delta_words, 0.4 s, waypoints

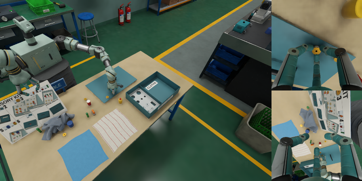R -606 681 546, 0 100 0, 11 0 99, 50, tips 0 -33 147, 29 17 147, -29 17 147. L -159 1036 836, 0 100 0, 24 0 -97, 20, tips 0 17 146, 17 -9 146, -15 -9 146. Base. Camera 1062, 4 77 64, 100 -5 0

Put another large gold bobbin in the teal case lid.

R right 0 open 1t500500500i500500500m500500500 L right 0 open 5t500504500i503498500m497499500
